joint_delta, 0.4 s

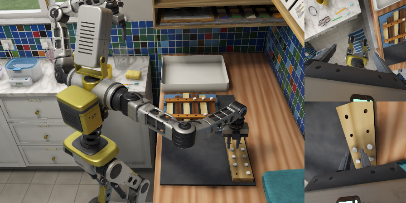R joints 82 101 -87 88 -88 85 -48, 287 -602 71, 0 0 -100, 57 -82 0, 28. L joints 156 27 -111 88 147 -105 58, 322 111 427, 0 0 -100, 0 -100 0, 110. Torso joints 405. Base. Camera -727 -1005 1132, 61 52 -60, 62 -78 -6

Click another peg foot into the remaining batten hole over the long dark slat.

R485495479497504465501500 B500500500
